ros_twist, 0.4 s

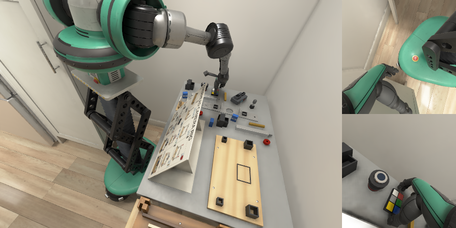R 577 -283 823, 1 0 -100, 92 40 1, 82, tips 15 -2 125, 24 95 125, 6 95 125, -10 40 66, -22 39 60. L 70 270 516, -64 5 -76, -74 23 64, 96, tips 15 12 123, 21 -106 124, 4 -106 125, -13 -107 122, -28 -104 102. Base. Camera -311 -604 1484, 54 44 -72, 65 -76 3

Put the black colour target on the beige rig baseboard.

right_twist: {linear: {x: 0.000, y: 0.000, z: -0.016}, angular: {x: 0.00, y: 0.00, z: 0.00}}
right_gripper: {position: 0.082}
right_thumb: {thumb_x: 0.000, thumb_y: 0.000, thumb_z: 0.000}
right_index: {index_x: 0.000, index_y: 0.000, index_z: 0.000}
right_middle: {middle_x: 0.000, middle_y: 0.000, middle_z: 0.000}
right_ring: {ring_x: 0.000, ring_y: 0.000, ring_z: 0.000}
right_little: {little_x: 0.000, little_y: 0.000, little_z: 0.000}
left_twist: {linear: {x: 0.000, y: 0.000, z: 0.000}, angular: {x: 0.00, y: 0.00, z: 0.00}}
left_gripper: {position: 0.096}
left_thumb: {thumb_x: 0.000, thumb_y: 0.000, thumb_z: 0.000}
left_index: {index_x: 0.000, index_y: 0.000, index_z: 0.000}
left_middle: {middle_x: 0.000, middle_y: 0.000, middle_z: 0.000}
left_ring: {ring_x: 0.000, ring_y: 0.000, ring_z: 0.000}
left_little: {little_x: 0.000, little_y: 0.000, little_z: 0.000}
cmd_vel: {linear: {x: 0.000, y: 0.000}, angular: {z: 0.000}}
